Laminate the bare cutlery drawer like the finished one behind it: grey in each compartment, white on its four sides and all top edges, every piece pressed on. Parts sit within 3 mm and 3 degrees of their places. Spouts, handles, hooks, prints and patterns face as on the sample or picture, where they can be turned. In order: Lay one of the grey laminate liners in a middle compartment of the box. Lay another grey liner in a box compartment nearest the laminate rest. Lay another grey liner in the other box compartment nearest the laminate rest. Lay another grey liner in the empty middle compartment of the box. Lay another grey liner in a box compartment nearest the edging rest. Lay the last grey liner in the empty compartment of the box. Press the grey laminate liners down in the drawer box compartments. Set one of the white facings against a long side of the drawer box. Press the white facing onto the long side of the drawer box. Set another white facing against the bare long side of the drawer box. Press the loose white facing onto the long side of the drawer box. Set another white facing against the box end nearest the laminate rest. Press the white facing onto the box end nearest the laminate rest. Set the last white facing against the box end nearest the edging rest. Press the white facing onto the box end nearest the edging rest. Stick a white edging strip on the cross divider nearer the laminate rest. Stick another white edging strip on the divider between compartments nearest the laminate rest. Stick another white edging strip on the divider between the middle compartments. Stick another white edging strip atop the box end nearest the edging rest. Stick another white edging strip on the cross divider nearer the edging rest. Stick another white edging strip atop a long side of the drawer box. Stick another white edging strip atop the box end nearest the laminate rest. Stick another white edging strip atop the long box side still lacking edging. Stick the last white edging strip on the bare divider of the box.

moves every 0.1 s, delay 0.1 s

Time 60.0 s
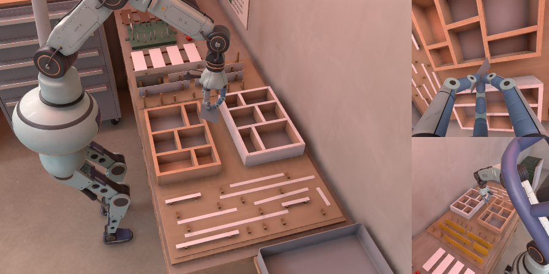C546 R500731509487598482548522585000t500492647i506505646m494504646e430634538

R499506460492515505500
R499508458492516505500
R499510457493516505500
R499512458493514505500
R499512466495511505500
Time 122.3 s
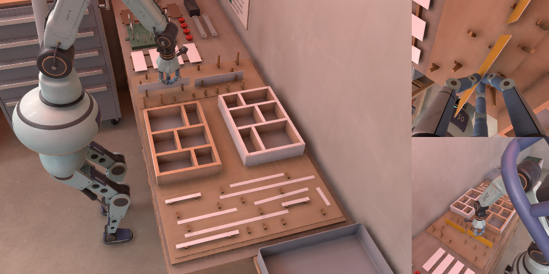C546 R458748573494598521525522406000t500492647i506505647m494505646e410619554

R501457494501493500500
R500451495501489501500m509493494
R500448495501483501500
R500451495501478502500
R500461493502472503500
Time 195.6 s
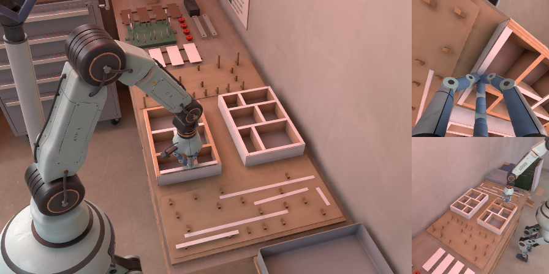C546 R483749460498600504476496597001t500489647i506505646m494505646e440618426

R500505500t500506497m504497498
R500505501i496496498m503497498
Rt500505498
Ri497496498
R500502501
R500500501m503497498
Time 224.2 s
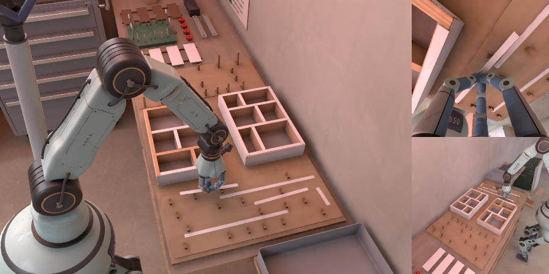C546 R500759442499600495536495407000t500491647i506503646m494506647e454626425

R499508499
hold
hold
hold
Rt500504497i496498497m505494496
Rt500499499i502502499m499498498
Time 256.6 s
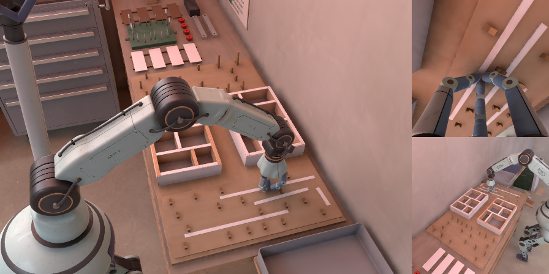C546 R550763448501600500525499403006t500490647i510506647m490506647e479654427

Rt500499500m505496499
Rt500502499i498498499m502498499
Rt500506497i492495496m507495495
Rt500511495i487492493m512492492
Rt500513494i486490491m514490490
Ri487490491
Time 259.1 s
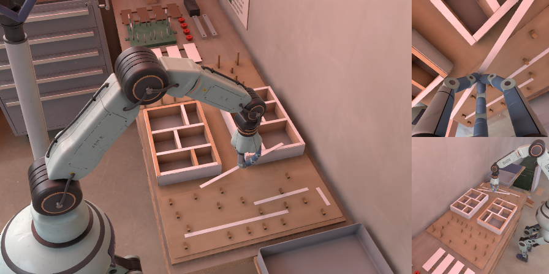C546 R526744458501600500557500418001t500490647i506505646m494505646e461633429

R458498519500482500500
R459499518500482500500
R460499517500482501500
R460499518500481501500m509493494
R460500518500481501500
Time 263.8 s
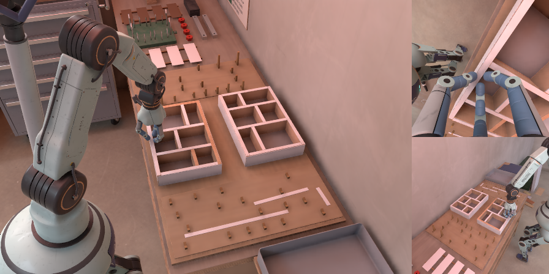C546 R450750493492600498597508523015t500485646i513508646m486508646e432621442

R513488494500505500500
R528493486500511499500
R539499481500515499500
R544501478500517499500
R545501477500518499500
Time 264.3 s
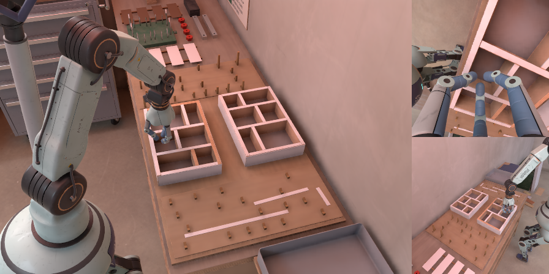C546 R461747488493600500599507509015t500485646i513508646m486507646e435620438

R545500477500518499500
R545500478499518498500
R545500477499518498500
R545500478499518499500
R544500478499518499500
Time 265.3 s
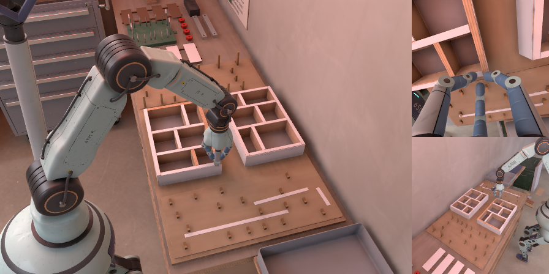C546 R508747463496600502583504445015t500485646i513508646m486507646e454627430

R542503479499518498500
R542503479499518499500
R542505479499518499500
R543508479499517499500
R545510478499517498500
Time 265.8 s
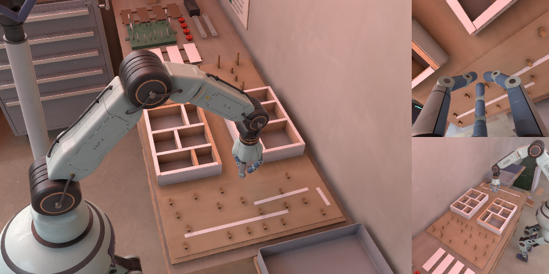C546 R531749452498600501560502420015t500485646i513508646m486507646e465636427

R544513479499516498500
R542515479499515499500
R536515482499513499500
R527512487500509499500
R515508493500505499500
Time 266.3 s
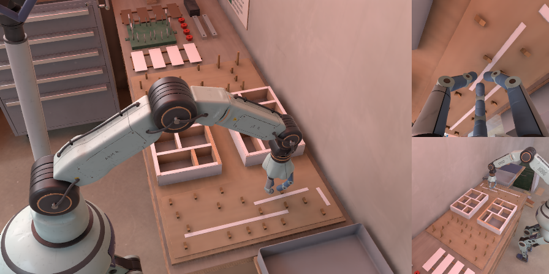C546 R553756440499600499535500406015t500485646i513508646m486507646e479652423

R506504497
hold
hold
hold
hold
R500505500
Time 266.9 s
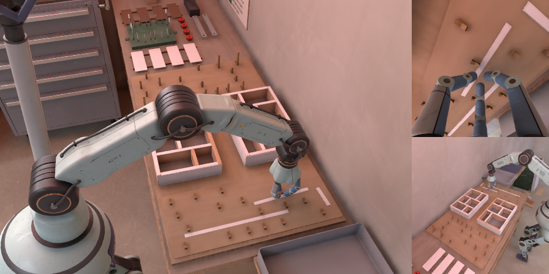C546 R557758438500600499531499405015t500485646i513508646m486507646e482656422

R500510500
R501511500
R501509500
R500507500
R499506500
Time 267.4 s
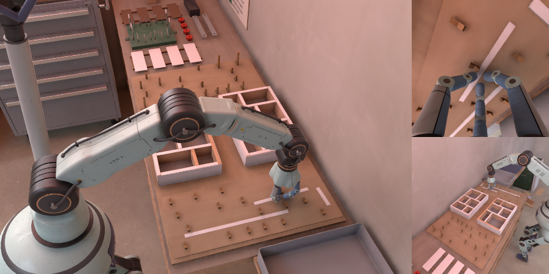C546 R558763438500600499531499405015t500485646i513508646m486507646e483658423

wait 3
R500501500
Rt500500501m500500501
hold
hold
R501502500
Rt500499500m500501500
hold
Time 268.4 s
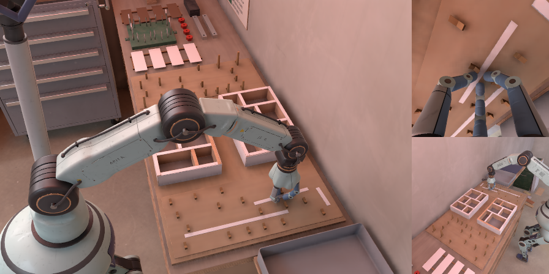C546 R557763438500600499531500405015t500485647i513508646m486507647e483659423

Rt500505500i496498500m505498500
hold
R500502500t500505500
Rt500506499i496498500m505497499
Rt500506499i496497500m501500499
Rt500501500i496497500
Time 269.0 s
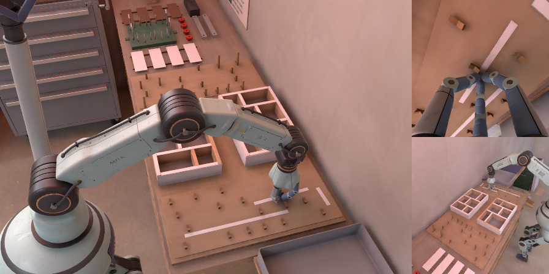C546 R557763438500600499531500405006t500490647i510506647m490506647e483659423

Ri495496500
Rt500503499i497496498m502497499
Rt500508496i492494494m508494496
Rt500512494i488491491m513492493
Rt500513493i486490490m514491491
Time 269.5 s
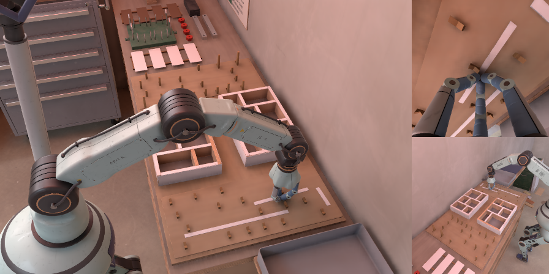C546 R558763438500600500531500405003t500491647i506506647m492506646e483659423

hold
hold
R500500500
R500497500
hold
Ri488490491
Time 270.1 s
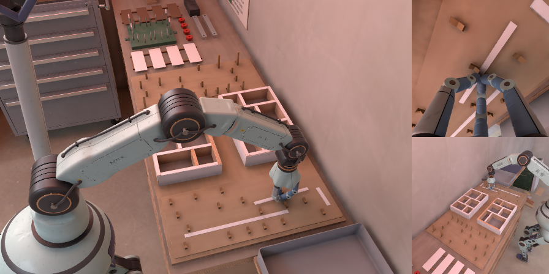C546 R558763438500600500531500405002t500491647i505506646m494506646e483658423

hold
hold
R498490502i489490492m511491493
R493480506500501500500t500512494i490491492m510491493
R482477518t500511494m510492493
R470479530i490491493m509492494
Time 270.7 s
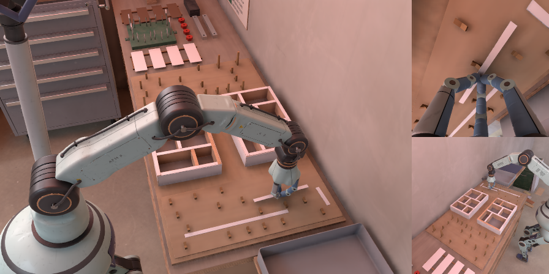C546 R556758439500600499530499405001t500491647i505506646m494506646e481655423

R464480537
R463481538t500511494i491492493
R463483538500501501500
R462485539
R461488540500501501500
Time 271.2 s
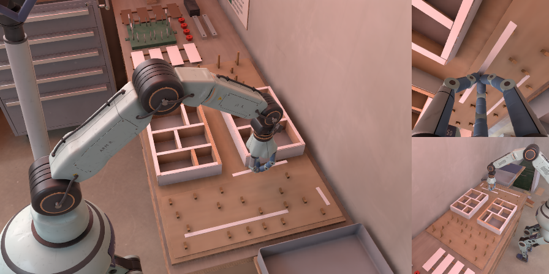C546 R539748458500600499529499404001t500490647i505506646m494506646e469641430

R461491539i491492494
R461494540500501500500
R461497540
R461498540501501501500
R461499540
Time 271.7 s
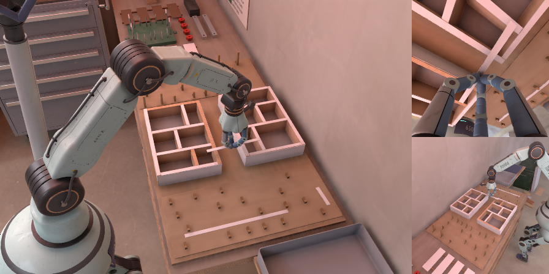C546 R516743482501600499528499404001t500490647i505506646m494506646e456633440

R460500540
R460501540500501500500
R460501541
R461502540
R461502540501501501500
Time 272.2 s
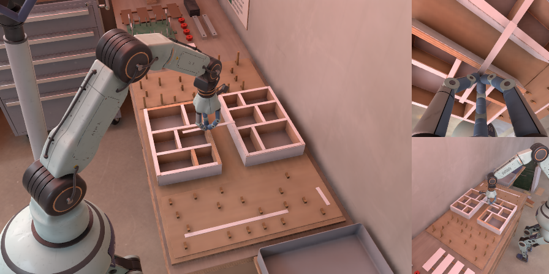C546 R497744502501600499526498404001t500490647i505506646m494506646e449633448

R460503540
R461503540
R461503540
R462504539501501500500
R464504537
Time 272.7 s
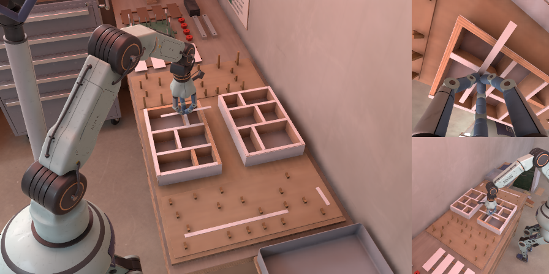C546 R476745524500600499525499403001t500490647i505506646m494506646e441636459

R471504530
R480503520
R490501510
R497500503500500501500
hold
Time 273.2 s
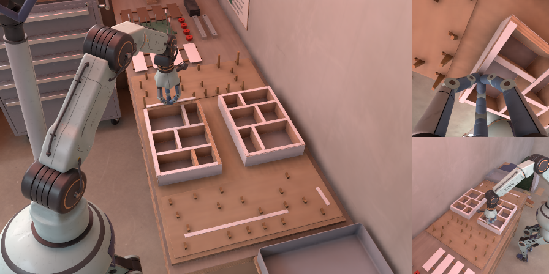C546 R463747538501600499525499403001t500490647i505506646m494506646e436641467

hold
hold
R501505500502501501500t500509495i493493495m506494496
R502509499504501501500t500508496i495494496m505495497
R502509499t500507497i496495497m504496498
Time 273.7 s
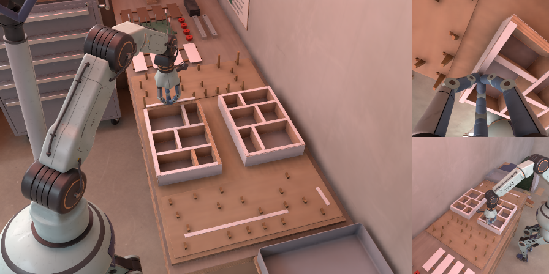C546 R463747538499600501524501403001t500490647i505506646m494506646e436641467

R501507500502500500500m503496498
R500507500t500506497i497496498m503497498
R500506499m502497498
Ri498496498
Rt500505498
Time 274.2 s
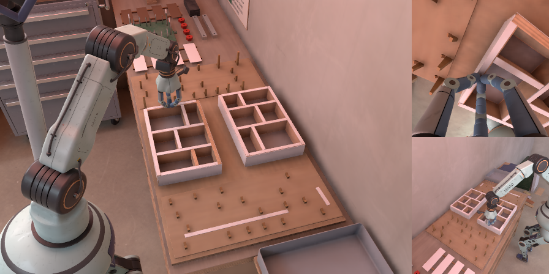C546 R463751538499600504524504403002t500490647i506506646m493506646e437641467

R500502500m502497499
R500500500
R500499500
R500498499
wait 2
R500499500
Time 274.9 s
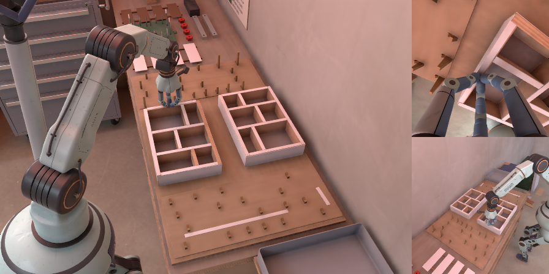C546 R463750538499600504524504403002t500490648i506505646m493505646e437641467

Rm502499499
hold
hold
R500499500
hold
hold
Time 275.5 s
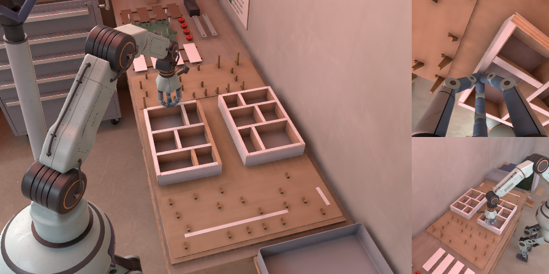C546 R463750538499600504524504403000t500492647i506504646m493504646e437641467

R501499501497500500500
R503498502495500499500t500502498i499499499m501500499
R502498502496500499500t500498499i503501500m497502500
Rt500494500i506503501m495503501
Rt500493500i506504501m494503501
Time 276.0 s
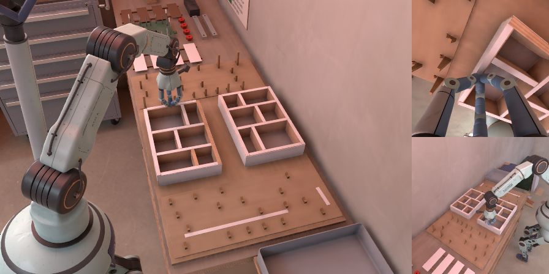C546 R464749538500600499524499403002t500491646i507504646m492505646e437643469

Ri505503501
hold
Rm499501500
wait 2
R501503500
R501505501
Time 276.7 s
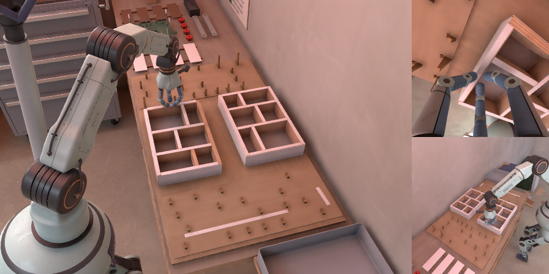C546 R464749538500600499524499403015t500484646i513508647m487508646e437643469

R501504501
hold
hold
hold
Rt500504500i495497500m504498500
hold
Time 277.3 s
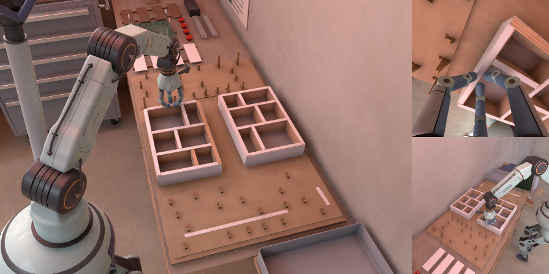C546 R464751538500600499524499403015t500484646i513508647m487508646e437644469

Rt500504500m504498500
Rt500504500i495497499m504497500
Rt500504500i499499499m504497500
Rt500504500m504497500
Rt500499500m505497500
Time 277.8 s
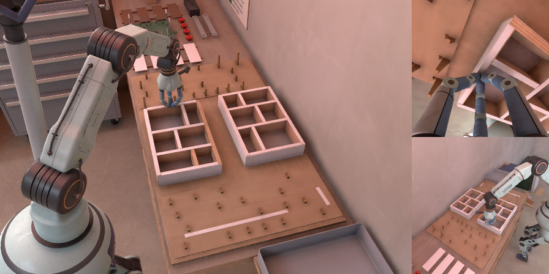C546 R464751538500600499524499403004t500490647i508505647m492505647e437644469

Rt500504498i495496498m505497497
Rt500507496i490494495m509494494
Rt500511494i487492492m512492490
Rm511492491
Rm511492492
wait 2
R500499500
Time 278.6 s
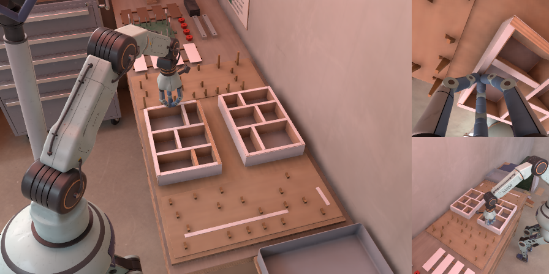C546 R464751538500600499524499403001t500490647i506505646m494505646e437644469

R500497500
R500497500
R500498500
R500499500
hold
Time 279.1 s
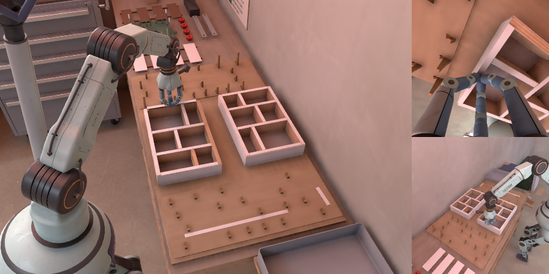C546 R464750538500600499524499403001t500490647i506505646m494505646e437643469

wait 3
R500501500t500509496i491493495m509493494
R500503499t500507496i493494495m507494495
Rt500506497i494495497m506495496
Ri495496497m505496497
Rt500506497i496496497m504496497
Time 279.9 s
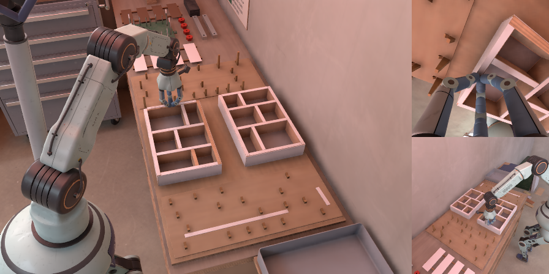C546 R464750538500600499524499403001t500489647i506505646m494505646e437644469

hold
Rt500505498i496497498
Rm504497498
Ri497497498
Rm504497498
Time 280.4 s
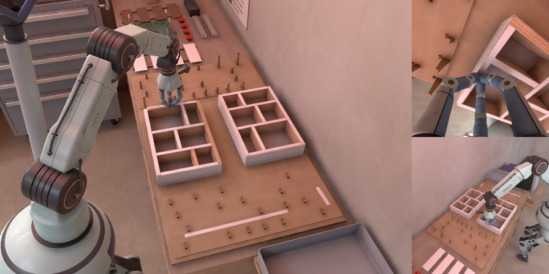C546 R464750538500600499524499403001t500490647i506503646m494505647e437644469

hold
R500500500500499500500t500504498
R500500500500498500500
Rm503496497
hold
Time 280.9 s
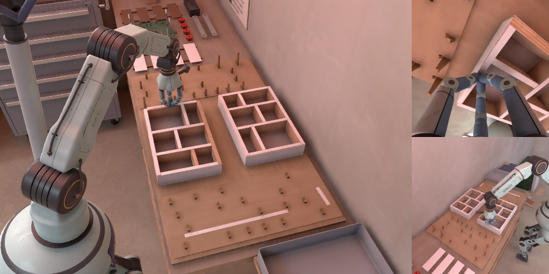C546 R464750538500600499525499403001t500490647i506503646m494505647e437644469

hold
hold
hold
R500501499
Ri497499499m503497498
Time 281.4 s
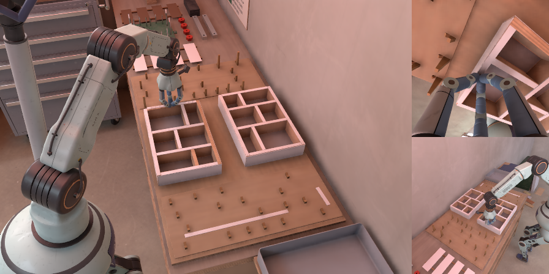C546 R464750538500600499525499403001t500490647i506503645m493505646e437644469

R500502500t500503498
R500504500
hold
hold
R500502500500500500500
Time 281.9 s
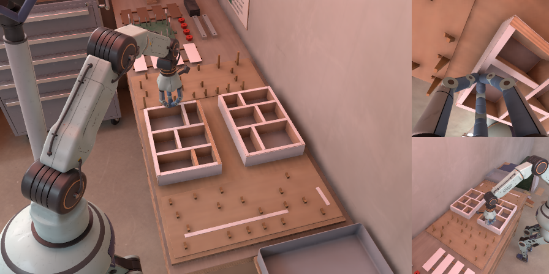C546 R464751538500600499525499403001t500490646i506503645m493505646e437644469

R500500500
R500499500
R500498500i498499499
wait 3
R500501500t500504501i497499501m503498501
R500502500
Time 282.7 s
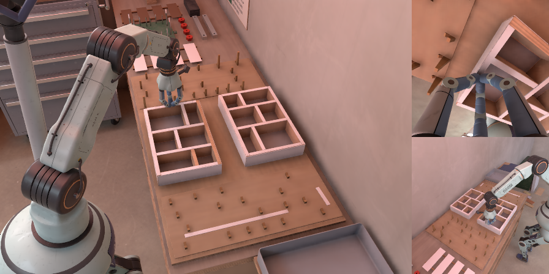C546 R464750538500600499525499403000t500491646i506503646m493504646e437643469

R500503500t500505500
R500501500t500504498i495498498m505497498
R500501500t500506497i494497496m506496496
hold
Ri494497497
Rm506496497
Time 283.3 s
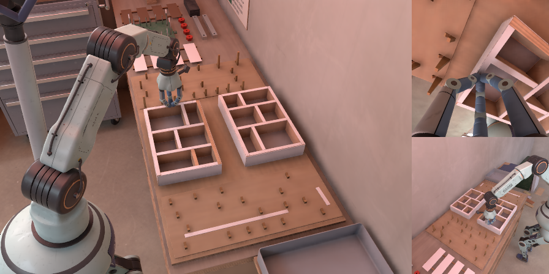C546 R464750538500600499525499403000t500492648i506503648m494504648e437643469

R500501500
R500502500
R499502499
R499501499
R499500500
R500500500
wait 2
R501493497
R504487491t500503498i496498497m504497497
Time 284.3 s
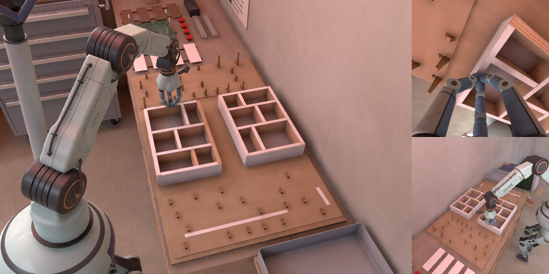C546 R464750538500600499525499403000t500492648i506503648m494504648e437643469

R512490476t500498498i501501498m499500498
R519497462t500494499i506504499m494503499
R523500453t500493499i507504499m493504499
R524501450499500500500i506504500
R524500449m497502500
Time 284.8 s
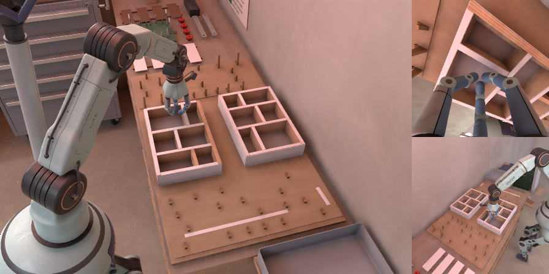C546 R472747520500600499525499403010t500486646i511506646m489506646e439635459

R524500449
R524500450
R524500450
R525499450
R525500449
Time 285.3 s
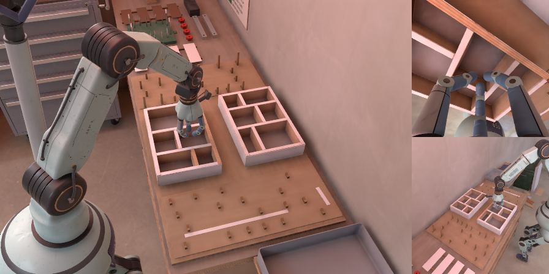C546 R486746490500600499525499403015t500484646i513508646m487507646e444626441

R525501449
R524501450
R524502450
R525502449499499499500
R525503449
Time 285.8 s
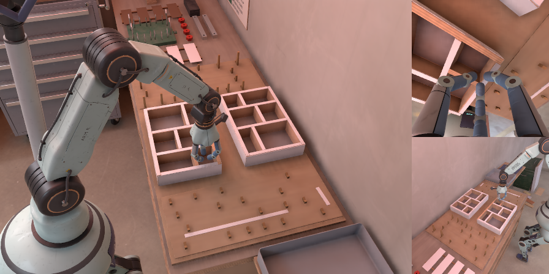C546 R499747462500600499526499403015t500484646i513508646m487507646e448623429

R524503450
R524505450
R525507450
R524509451
R524511451
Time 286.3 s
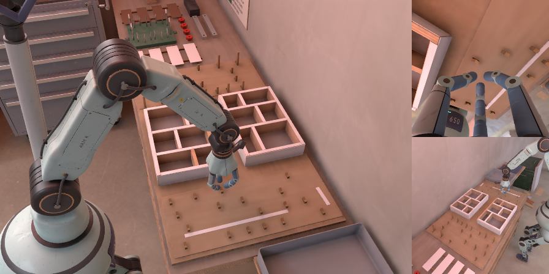C546 R510750437500600499526499403015t500484646i513508646m487507646e452624421

R523514452
R521516456
R517514466
R511510476
R506505488
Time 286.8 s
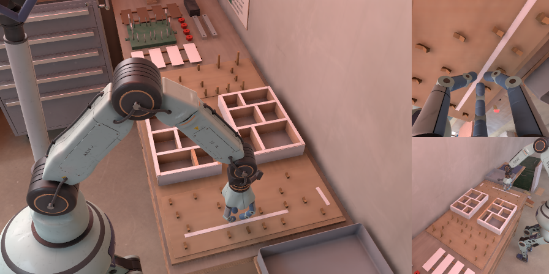C546 R520757415499600499526499403015t500484646i513508646m487507646e462630412

hold
hold
hold
hold
R500505501
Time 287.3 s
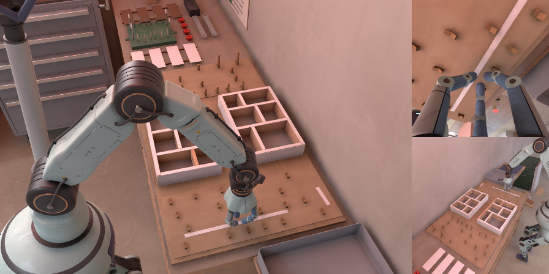C546 R521758413500600499526499403015t500484646i513508646m487507646e463631411

R499510502
R500512502
R500510501
R500508500
R500505500
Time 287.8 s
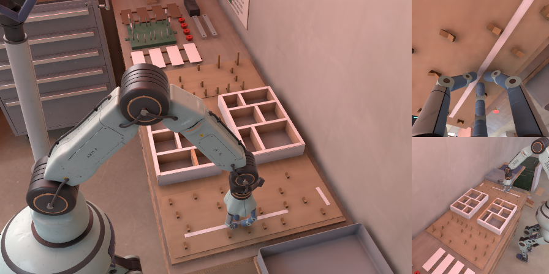C546 R521763413500600499526499403015t500484646i513508646m487507646e466633411

R500503500
R500501500
R500501500500501500500m501500500
Rt500502500i497498499m503498499
hold
Rt500503499i496497498m504497498
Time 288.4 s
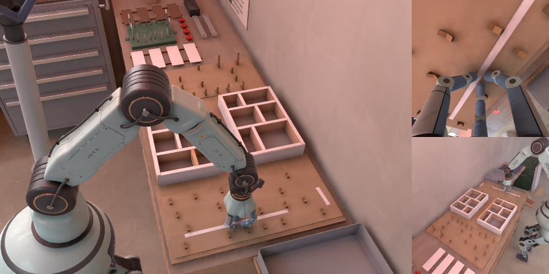C546 R521763413500600499525499403014t500485646i513508646m488507646e466633411

Rt500506497i492495496m508495496
Rt500510495i488493493m512493493
hold
hold
Ri494498497
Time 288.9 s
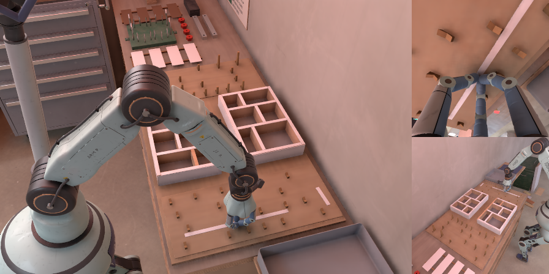C546 R521764414500600499525499403001t500489645i505502642m494505644e466634411

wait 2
R500497500
R500495500
R500496500t500506497i493498497m508495495
Rt500506497
Rt500499502i502503504m499500503
